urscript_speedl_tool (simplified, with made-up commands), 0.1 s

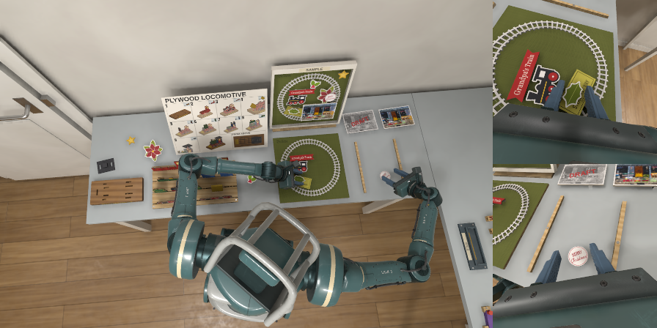R 612 1345 363, -36 71 61, 86 -1 52, 55. L 223 1360 354, 70 71 4, 6 0 -100, 39. Base. Camera 1398, -1 96 29, 100 1 0

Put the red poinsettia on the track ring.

right: speedl(in_tool([0.000, 0.000, 0.000, 0.00, 0.00, 0.00]), a=5)
right: rq_move(127)
left: speedl(in_tool([0.117, -0.008, -0.171, 0.08, 0.00, -0.08]), a=5)
left: rq_move(164)
set_base([0.000, 0.000, 0.00])
